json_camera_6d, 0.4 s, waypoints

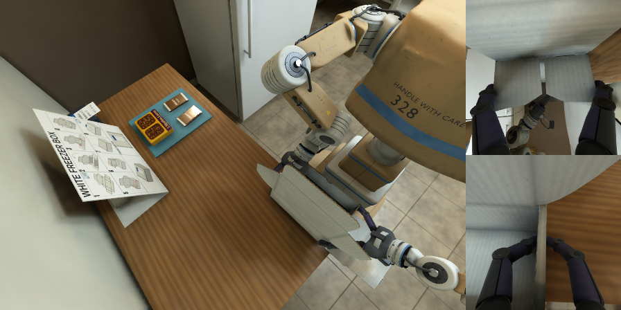R 151 113 741, -46 75 47, -67 -64 36, 2, tips 0 -13 144, 0 6 145. L 329 209 654, -50 -20 84, -74 60 -30, 126, tips 0 87 139, 0 -85 141. Base. Camera 1574, -8 -45 -89
{"right": {"position": [0.151, 0.113, 0.741], "rotation": [-0.576, 0.149, -0.804, -0.673, -0.644, 0.363], "gripper": 0.002, "thumb": [0.000, -0.013, 0.144], "index": [0.000, 0.006, 0.145]}, "left": {"position": [0.329, 0.209, 0.654], "rotation": [0.447, 0.771, 0.454, -0.740, 0.603, -0.296], "gripper": 0.126, "thumb": [0.000, 0.087, 0.139], "index": [0.000, -0.085, 0.141]}, "base": [0.000, 0.000, 0.000]}

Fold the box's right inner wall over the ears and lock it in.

{"right": {"position": [0.153, 0.117, 0.745], "rotation": [-0.576, 0.144, -0.805, -0.674, -0.641, 0.367], "gripper": 0.000, "thumb": [0.000, -0.003, 0.140], "index": [0.000, -0.015, 0.134]}, "left": {"position": [0.328, 0.208, 0.655], "rotation": [0.447, 0.771, 0.453, -0.741, 0.603, -0.295], "gripper": 0.126, "thumb": [0.000, 0.075, 0.145], "index": [0.000, -0.066, 0.149]}, "base": [0.000, 0.000, 0.000]}
